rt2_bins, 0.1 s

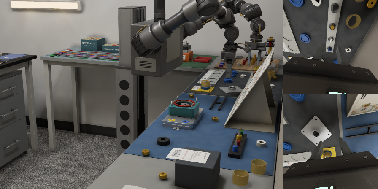R 461 -69 105, -1 -1 -100, 13 -99 0, 51. L 536 223 115, -1 -14 -99, 100 -5 0, 39. Base. Camera 865 -2060 566, -39 88 -28, 91 41 0

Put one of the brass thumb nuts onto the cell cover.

0 129 141 119 129 127 144 137 138 145 126 125 126 162 164 128 128 128
